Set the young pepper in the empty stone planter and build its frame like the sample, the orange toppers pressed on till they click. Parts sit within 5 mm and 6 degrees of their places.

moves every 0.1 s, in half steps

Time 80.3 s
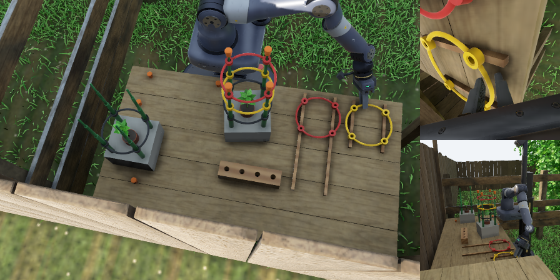C571 R630859397518578440495562578019e568745440

hold
hold
hold
hold
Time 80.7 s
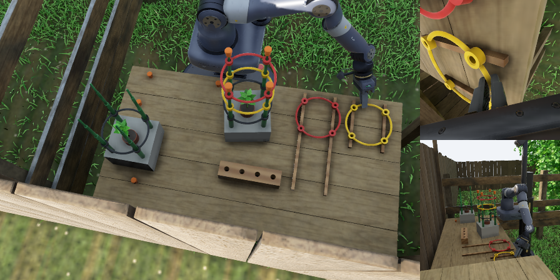C571 R630859397518578440495562578007e568745440

hold
R497496499
R492474492500504500500
R483450485500508500500
R465432469500516500500
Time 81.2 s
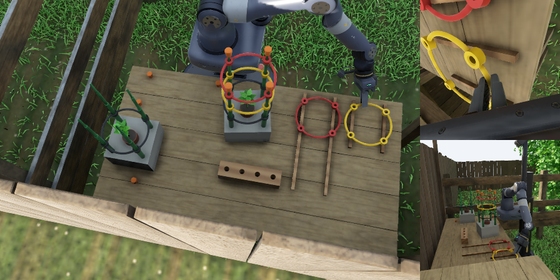C571 R627852395515578439498562579007e567741440

R446428453500524500500
R433428439500528500500
R425432434500528500500
R421436431498528501500
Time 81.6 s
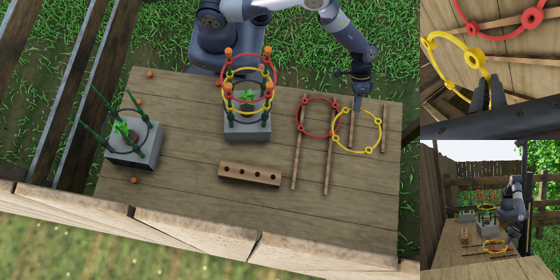C571 R613837382503578438514561578007e560727433

R421440431498526501500
R419442432500526500500
R417442433500526500500
R416440434498526501500
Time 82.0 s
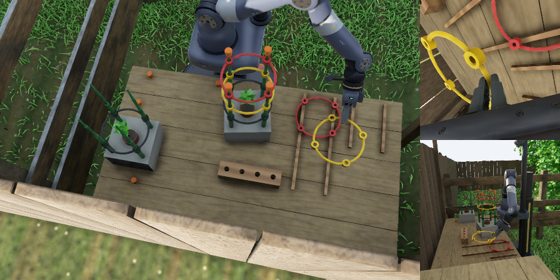C571 R596825367491578438529561573007e550716426

R418442435499524503500
R416442435501522502500
R415444436500522500500
R415444436498522501500
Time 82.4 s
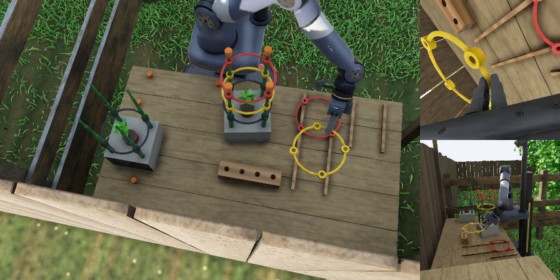C571 R578813352480578441541561568007e539708420

R413442437498522501500
R412442440500522500500
R413444443500520500500
R413442443498520501500
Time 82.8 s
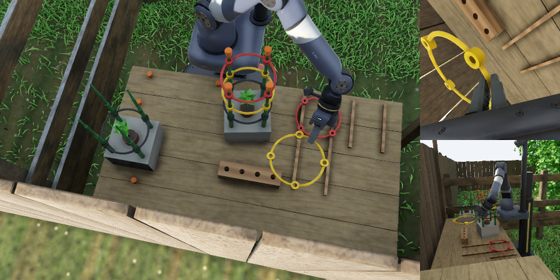C571 R560801339471578445551561561007e528701415

R411442444498518501500
R409442445498518501500
R409442449500518500500
R410442456500518500500
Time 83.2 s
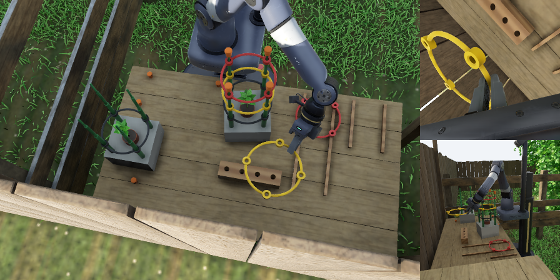C571 R540788327464578449559561553007e517696412

R405440460498518501500
R402440469499516503500
R399440482499514503500
R397440498500516500500
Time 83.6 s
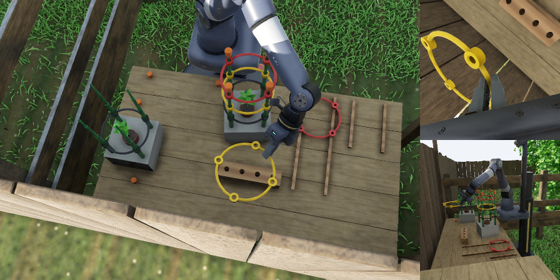C571 R519776321458578453564562546007e507692413

R395442509500516500500
R396444520500516500500
R395448529498514501500
R395450534498514501500
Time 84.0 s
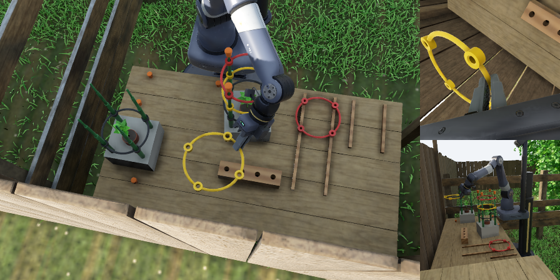C571 R497764325453578458569562538007e496685420

R394452536501516502500
R395454540501516502500
R397456543500514500500
R393456545500514500500
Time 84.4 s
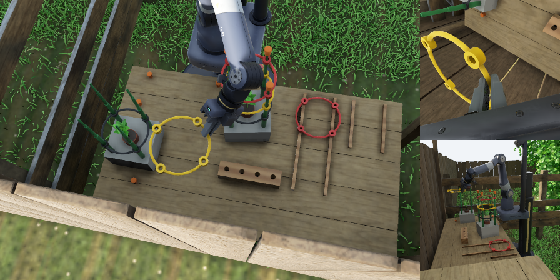C571 R474754333449578463573562530007e487681431

R396460546501514502500
R395466549501516502500
R395468549501516502500
R393476550500516500500
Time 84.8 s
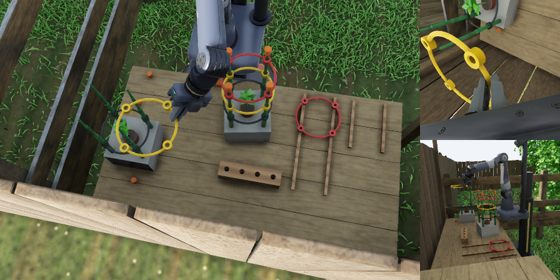C571 R451747343445578470575562522007e482678441

R392482552498518501500
R394488553499518503500
R397494554501518502500
R404504551500518500500
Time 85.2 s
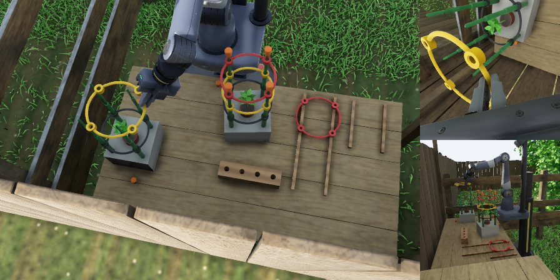C571 R428745354442578477578562512007e480678447

R416514544500518500500
R442524531501514502500
R462528518501508502500
R481520510
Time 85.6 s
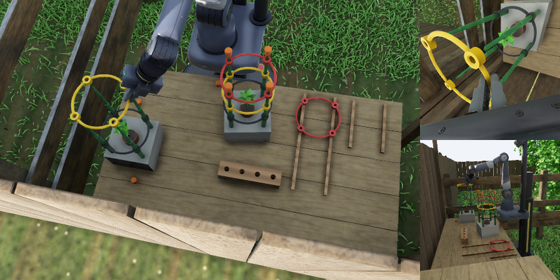C571 R416751360440578482578562505007e478678446

R495506504500502500500
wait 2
R500500500
hold
R500500500
